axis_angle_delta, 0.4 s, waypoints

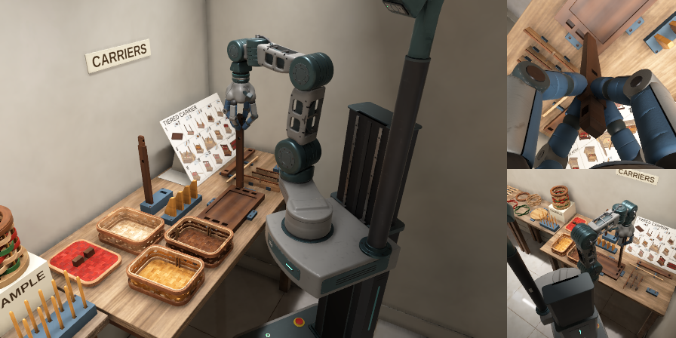R 96 -413 1108, 1 -1 -100, 60 -80 1, 21, tips 0 -19 156, 12 0 157, 0 21 157, -12 0 157. Base. Camera 631 763 1646, -39 -78 -49, -90 44 2

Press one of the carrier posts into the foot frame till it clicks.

position: -2.4 0.9 -0.6; rotation: 0.75 0.63 -0.20 0.4; gripper: 0.6; thumb: 0.0 2.8 -1.8; index: -4.2 0.0 -3.8; middle: 0.0 -4.3 -3.3; ring: 4.2 0.0 -3.8
base: 0.0 0.0 0.0
